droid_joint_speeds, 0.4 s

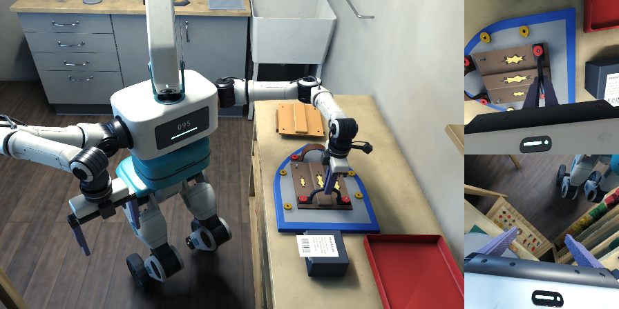R joints -9 123 27 109 -54 93 -149, 360 -359 1004, 0 0 -100, 0 100 0, 128. L joints 100 50 -89 81 -85 99 84, 524 325 894, 0 0 -100, 79 -61 0, 12. Torso joints 240. Base. Camera 1015 -493 1829, -58 47 -66, 61 79 2

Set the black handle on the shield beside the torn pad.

[0.00, 0.00, 0.00, 0.00, 0.00, 0.00, 0.00, 0.00, 0.10, -0.18, 0.04, -0.23, 0.03, 0.13, -0.04, 1.00, 0.000, 0.000, 0.000, 0.000]
